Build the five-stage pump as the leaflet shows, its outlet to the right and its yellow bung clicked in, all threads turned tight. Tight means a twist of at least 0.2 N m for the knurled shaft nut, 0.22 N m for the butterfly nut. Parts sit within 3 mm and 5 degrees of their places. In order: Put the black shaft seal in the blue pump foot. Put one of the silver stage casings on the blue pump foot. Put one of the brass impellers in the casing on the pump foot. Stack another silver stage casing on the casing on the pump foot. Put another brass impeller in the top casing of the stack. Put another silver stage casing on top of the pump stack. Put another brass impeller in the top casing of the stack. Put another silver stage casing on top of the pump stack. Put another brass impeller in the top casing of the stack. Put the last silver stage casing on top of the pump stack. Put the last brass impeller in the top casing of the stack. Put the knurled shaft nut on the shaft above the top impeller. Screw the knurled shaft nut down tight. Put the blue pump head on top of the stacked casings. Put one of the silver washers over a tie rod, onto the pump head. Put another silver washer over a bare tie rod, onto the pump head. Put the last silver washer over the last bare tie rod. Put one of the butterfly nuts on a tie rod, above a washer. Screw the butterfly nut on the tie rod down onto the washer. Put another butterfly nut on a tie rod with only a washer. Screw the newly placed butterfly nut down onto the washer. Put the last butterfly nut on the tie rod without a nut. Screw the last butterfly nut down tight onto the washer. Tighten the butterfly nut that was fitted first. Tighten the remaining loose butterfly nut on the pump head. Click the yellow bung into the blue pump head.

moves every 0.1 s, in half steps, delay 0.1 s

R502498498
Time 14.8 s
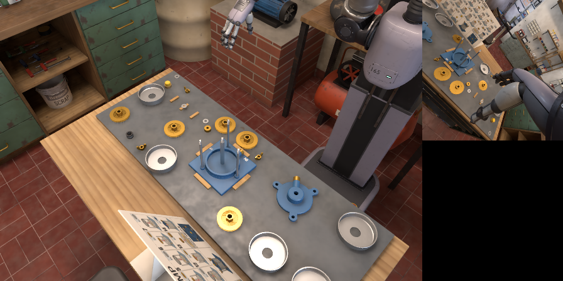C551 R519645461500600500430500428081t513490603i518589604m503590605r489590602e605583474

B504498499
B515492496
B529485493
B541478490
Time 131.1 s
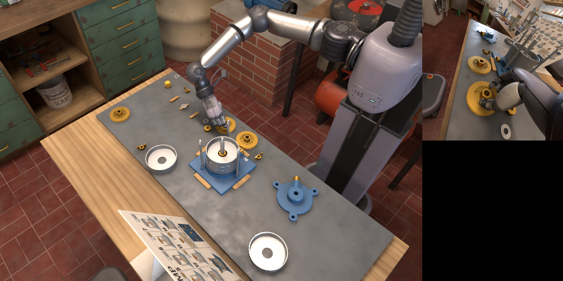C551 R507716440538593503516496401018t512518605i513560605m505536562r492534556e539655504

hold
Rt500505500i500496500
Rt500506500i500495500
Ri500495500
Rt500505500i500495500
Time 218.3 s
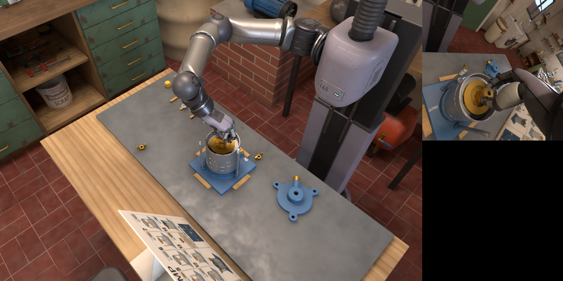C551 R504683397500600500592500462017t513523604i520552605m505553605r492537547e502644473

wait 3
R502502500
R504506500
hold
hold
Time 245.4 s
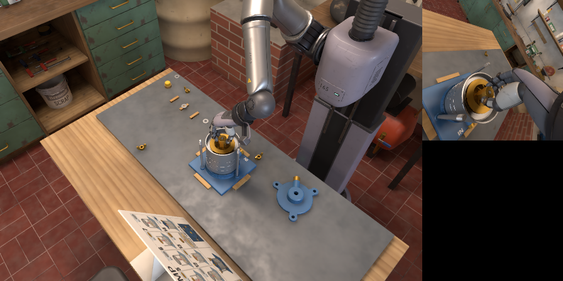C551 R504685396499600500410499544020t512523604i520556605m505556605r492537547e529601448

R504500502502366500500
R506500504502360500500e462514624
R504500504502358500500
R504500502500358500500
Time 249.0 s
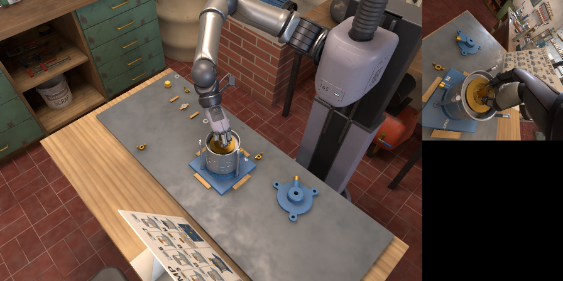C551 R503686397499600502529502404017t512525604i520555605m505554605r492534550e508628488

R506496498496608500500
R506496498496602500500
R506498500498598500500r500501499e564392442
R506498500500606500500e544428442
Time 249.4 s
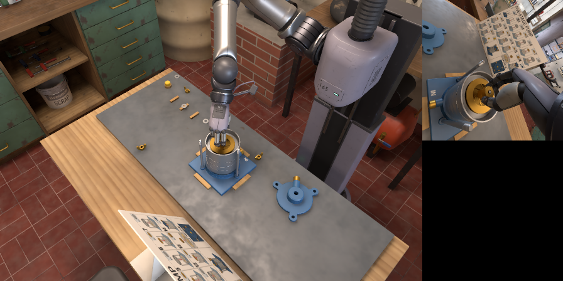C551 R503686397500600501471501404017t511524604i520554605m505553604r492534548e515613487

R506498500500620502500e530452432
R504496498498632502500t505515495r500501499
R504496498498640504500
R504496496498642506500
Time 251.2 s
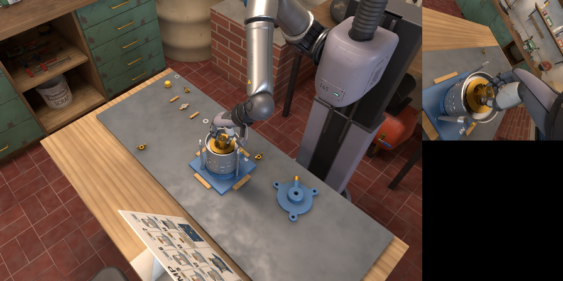C551 R504686397500600500415500552019t512523604i520556606m505555605r492536547e532599447

R502498500500380500500i500502500m500502500e478484590
R504498502500364500500
R504500502500358500500e460506622
R506500502500358500500
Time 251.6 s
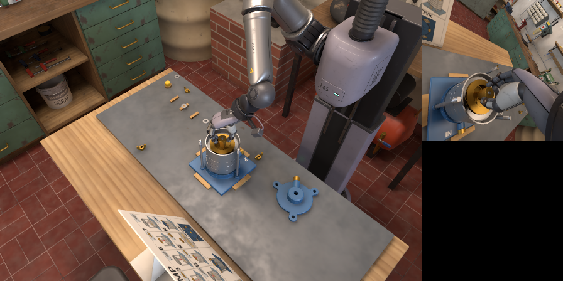C551 R503685396500600500400500503024t512521604i520558605m505557605r492535547e529597457

R504500500500360500500m500501500r500500502
R504498500500366500500r499499504e460544610
R504498500500376500500r499499504
R502498498498386502500t500499501r500499505e454568582
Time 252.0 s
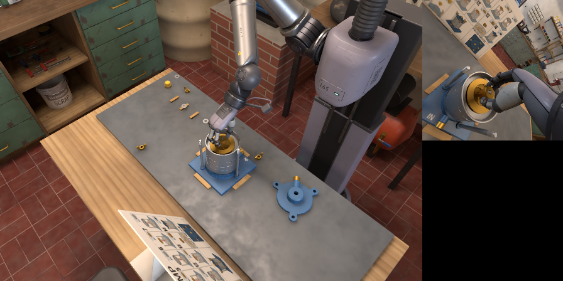C551 R504686397501600501426501433024t512521604i520558606m505557605r492535549e523601476

R500498498498394502500m501501501r500499504
R498498498498396502500
R498498500498396502500
R498498500498390500500r500500501
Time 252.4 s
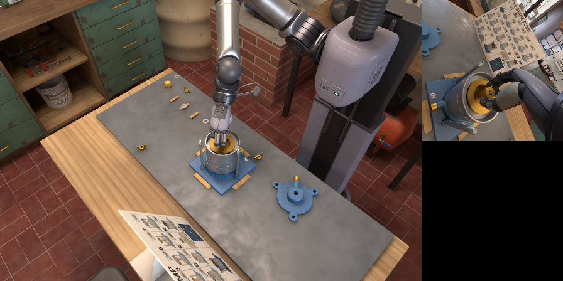C551 R504686397500600501476501403026t512520605i520558606m505559606r492533554e515613487

R500498500500378500500
R500498498500368500500
R502498498498360498500r500500501
R504498496498356496500e472542404
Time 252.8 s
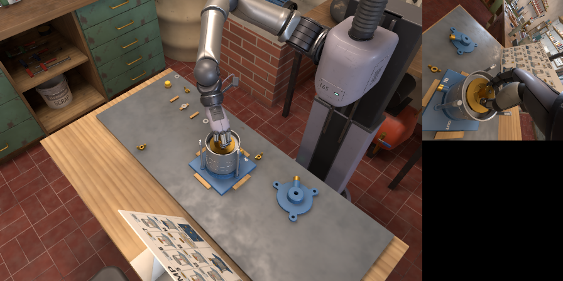C551 R503686397499600502538502407026t512520605i520558606m506559606r492533555e508627487

R504498496498354496500
R504498496498368496500
R504496498498406498500
hold
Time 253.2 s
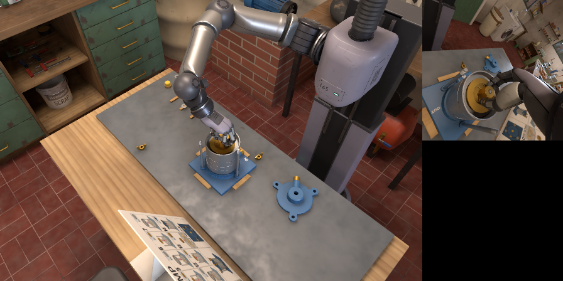C551 R503686397499600501591501460026t512520605i520559606m506559606r492533556e504632472

hold
R504498502
hold
hold
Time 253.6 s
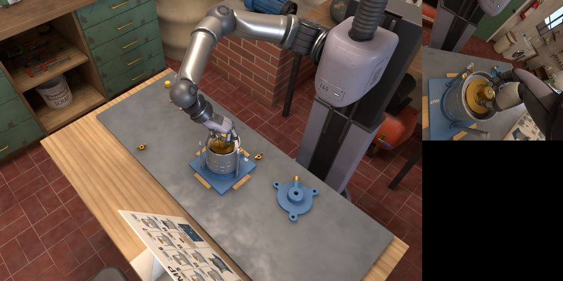C551 R503685397500600500598500481026t512520605i520559606m506559606r492533556e504633467

hold
Rt501504500i500498500m500497500
R502500500500502500500t501504499m500498499
Rt501509498i500496499m500495498r500500499
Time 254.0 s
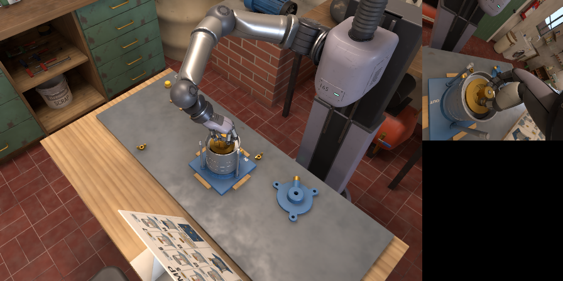C551 R503686397500600500598500481023t512522605i520558606m506558606r492533556e504633467

R502500500500510500500t500503499i500499499m500498499r500501500
R502498500500546500500t501508498i500496499m500496499r500500499
R502498500500586500500t501514496i499494498m499493498r500500497
R504498502500620500500t502517495i499492498m499492497
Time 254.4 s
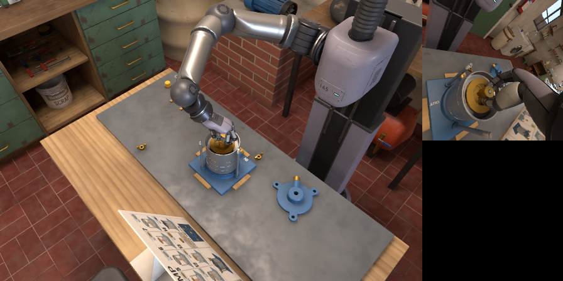C551 R503686396499600500595501469019t512524604i520556605m506555605r492534555e504633468

R504498502500634500500e516484608
R506498500498640500500t502515495i499492498r500500498
R506498500498640500500r500500498
R506496498496632500500r500500498
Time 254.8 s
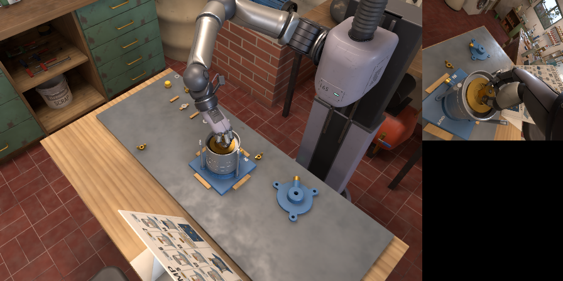C551 R503686397499600502551502414016t512526604i520556605m505554604r492534552e506630483

R506496498496620498500
R506496496496610498500r500500498
R506496496496602500500
R504496498498598500500e590362424
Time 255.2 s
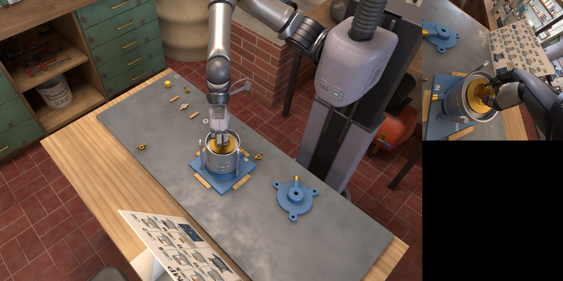C551 R504686397500600501488501401017t511525604i520554605m505554604r492534549e513618489

R504496500500598500500t505516495m500494498r500501499e572398426
R502498498500610500500e546440434
R502496498500622502500
R502496496498634504500
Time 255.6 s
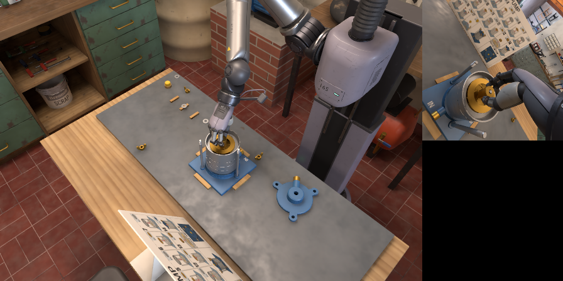C551 R504686397502600501431502427016t511526604i520555605m505555605r492535548e525599476

R502496496500640504500r500501499e540472386
R502496496500644504500
R502496496500644504500e534498380
R502498496502644504500
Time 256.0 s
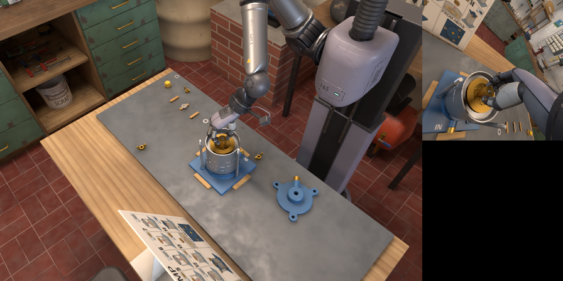C551 R504686397501600500401501485017t512525604i520555605m505554605r492536547e530596463

R502498496502634502500
R504498496502596502500
hold
R502496498500522500500
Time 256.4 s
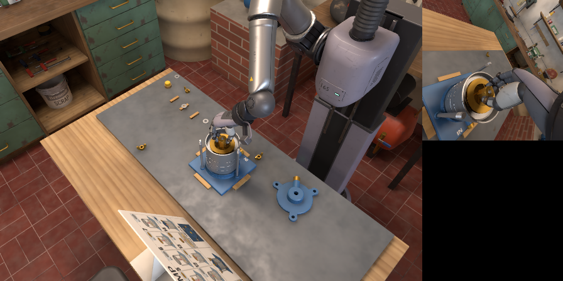C551 R504686397500600500414500551016t512525604i520555605m505554605r492536547e534598445

R502496498
hold
R502496498502502500500
hold
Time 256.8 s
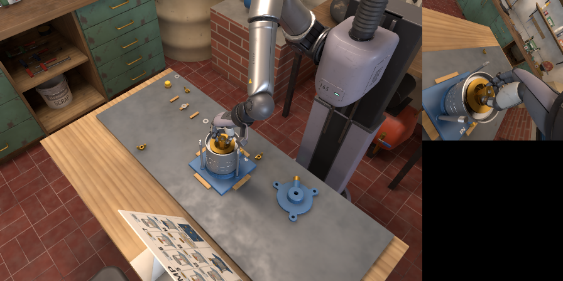C551 R504686397500600500416500554017t512525604i520555605m505554605r492536547e534598445

hold
hold
Rt504511497i499495499m500496499
R502498498500490500500t501503500i500499500m500499500
R502498498500454500500t500499500i500501500m500501500
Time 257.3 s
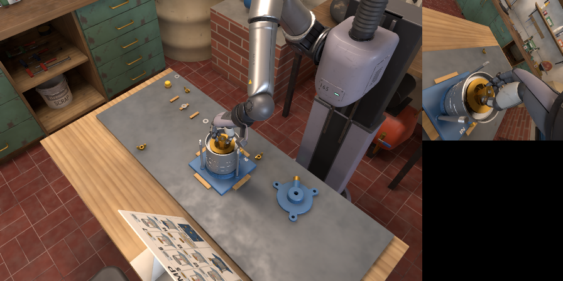C551 R504686397500600500416500554017t512525604i520555605m505554605r492536547e534598444

R502498498500414500500t500498500i500502500m500502500
R502498498500380500500t500498500i500503500m500503500e488478584
R504500500500364498500i500501500
R504500502500358498500m500501500e462500618
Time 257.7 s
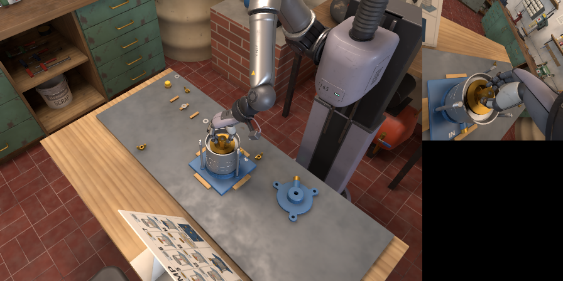C551 R503686396500600500401500512023t512521605i520557605m505557605r492536547e534595451

R504500504500358500500t500500499
R504500502500362500500e452528618
R504500502500368500500
R504498500500380500500t500499500r500499502
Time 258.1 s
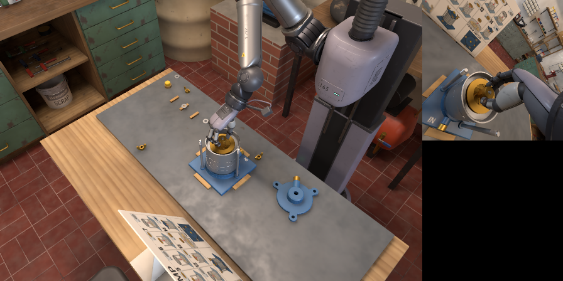C551 R504686397501600501420501440023t512521604i520557605m505558605r492536547e528596469

R502498498498390502500i500501500r500499504e444566584
R500496496496400502500r500499504
R500498498498402502500r500499503
R498498500498398500500m501501500r500499503
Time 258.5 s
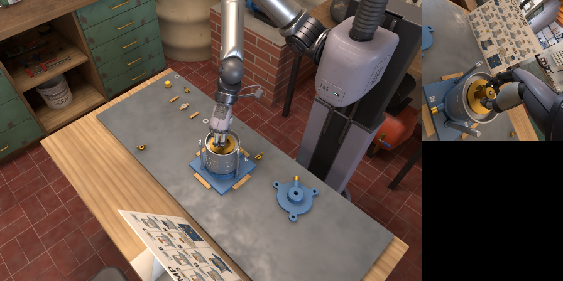C551 R504686396500600501467501406024t512521604i520558605m505558605r492534551e520605482

R498500500500390500500r500500503
R500498500500378500500r500500503
R500498500498368500500
R502498500498360498500
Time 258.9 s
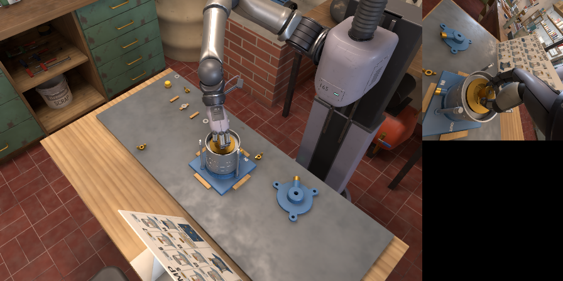C551 R503686397500600502526502403025t512520604i520558605m506559605r492534554e510623489

R502498498496356498500
R504496496496354496500
R504496496498362496500e488526388
R504498496498398498500
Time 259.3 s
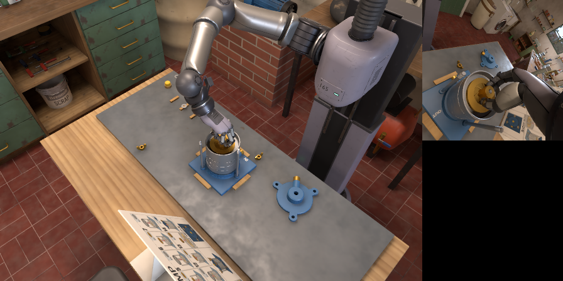C551 R503686397499600501586501449025t512520604i520558605m506559605r492534555e505631477

R504498498
R504498500500476500500
hold
hold
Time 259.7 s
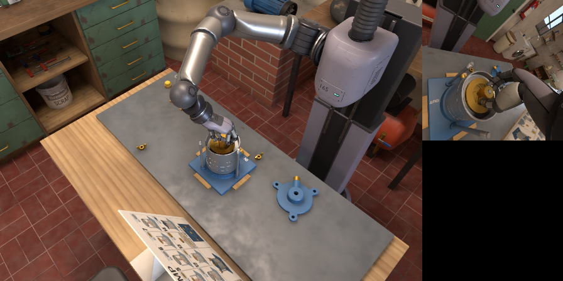C551 R503686396500600500598500481025t512520604i520558605m506559605r492534555e504633467

hold
Rt501503500i500496500m500496500
Rm500495500
R502498500500502500500t501503500i500496500m500495500
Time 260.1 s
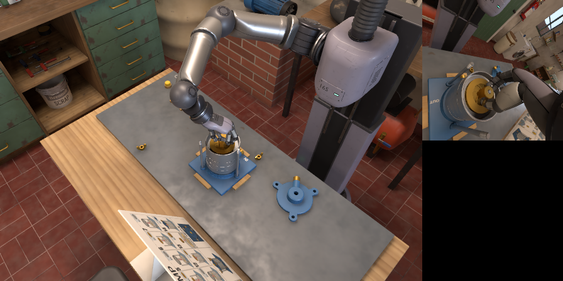C551 R503686396500600500598500481022t512522604i520556605m506557605r492534555e504633466

R502498500500510500500t500501501i499500500
R502500502500546500500t501505499i499497499m500498499
R502500502500586502500t501511497i499494498m499495497r500500498
R502500502500620502500t502516495i499492498m499493497
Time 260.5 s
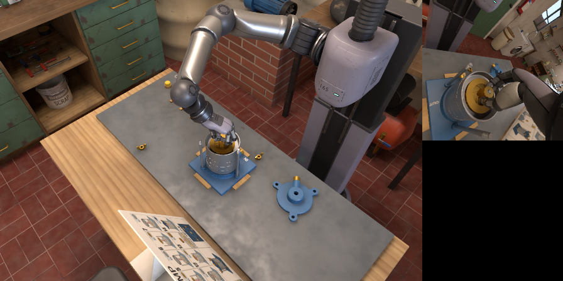C551 R503686396500600501595500470019t512523604i520555605m506555605r492534555e504633468

R504498502500636500500r500500497
R504498502498642500500i499491498m500492498e524472602
R506498500496642500500m500492497r500500498
R506498500496632500500r500500498
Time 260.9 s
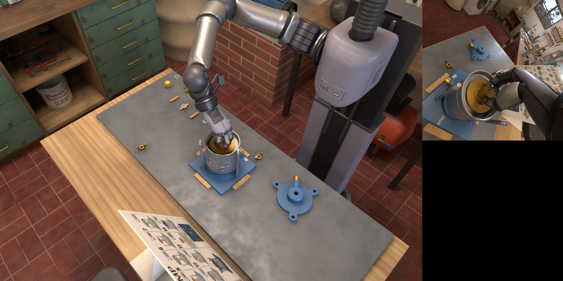C551 R503686397499600502543503410017t512525604i521555605m505554605r492534552e507628486

R508498498496622500500r500500498
R508498498496612500500
R506496498496602500500t504515495r500500498
R506496500498594500500
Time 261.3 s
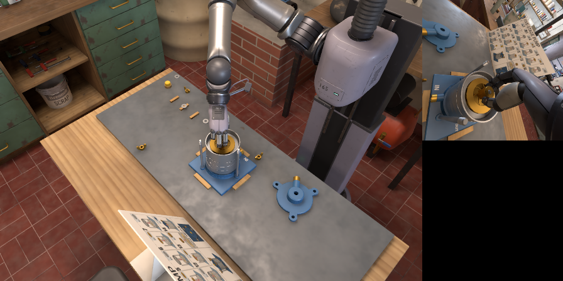C551 R503686397500600501481501402017t510524604i520553605m505553605r492534550e516611486

R506496502498592500500e610374398
R506498500500598500500t506516495r500501499e578420416
R504498500500606500500
R504496498498616502500e538474424
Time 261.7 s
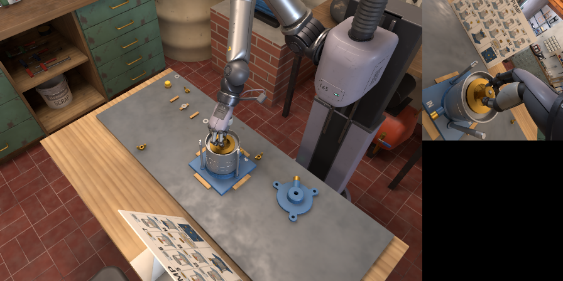C551 R504686397501600501440502420017t509524604i521553605m505554605r492534548e528596474

R502496498498628504500
R502496498500636504500t506515496m500491497r500501499
R502496498500642504500e542498388
R504498498500642502500t506513497i498494498m500493498
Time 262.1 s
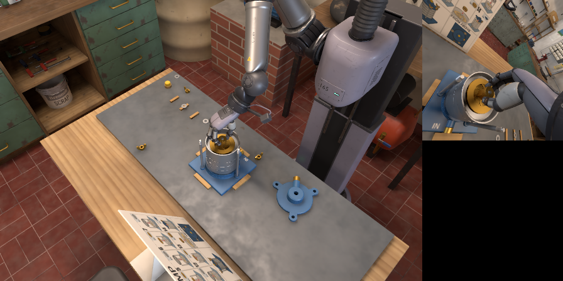C551 R504686396501600500403501476016t510524604i521553605m505554605r492535547e534593461

R504498498500642502500t507515496m499493497e520526396
R504498498502616502500m499492497
R506498498502574500500t509514496i498495498m499493497
Rt511513496i498494498m500495498
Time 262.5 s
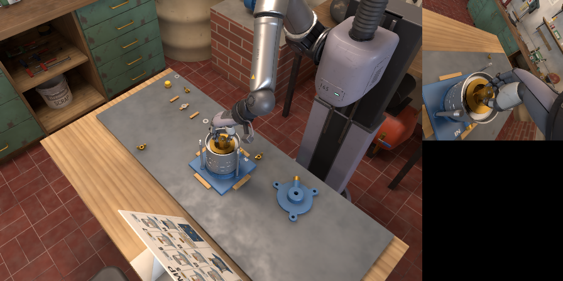C551 R504686397500600500413500549016t508525604i521554605m505553605r492536547e539596443

Rt512511497
Rt509511497
Rt505514496i498491498m500492497
hold
Rt502507499i499496499m500496499
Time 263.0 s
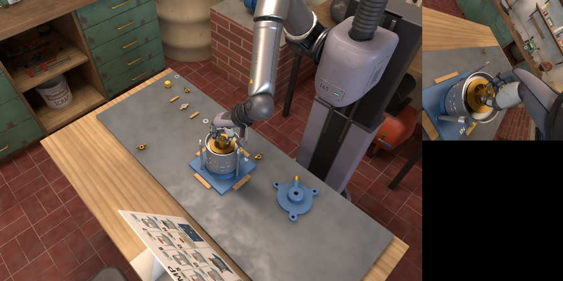C551 R504686396500600500416500553016t514525604i520554606m505554605r492536547e539596442

R502500498500498500500t500499500i500500499m500501500
R502500498500472500500t500498500i500502500m500502500
R502500498500432500500t501497500i500503500m500503500e496482544
R504498500500394500500
R506498502500372500500e482476594
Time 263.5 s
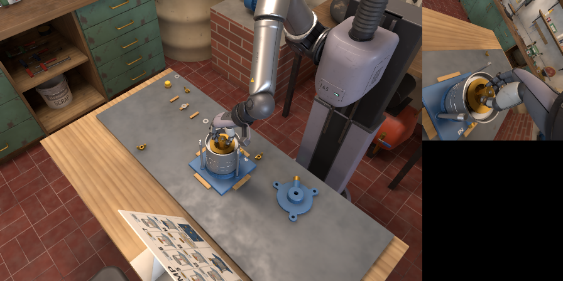C551 R504686396500600501407500536022t514522604i520557605m505558606r492536547e538594447

R506498504500364500500t500499500r500499501
R508500504500362500500t499499500i500501500r500499504
R506500504500362498500r500499504e452514618
R506500504500366498500t499499500m501501500r500499505
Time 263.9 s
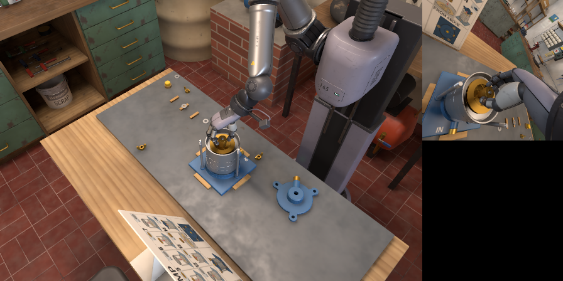C551 R504686397500600501407500464024t514521604i520558605m505558605r492535549e534593464

R502498504498374500500r500499504
R500498502498390500500e446546586
R500498498496402502500e422584596
R500498498498416502500e408614598
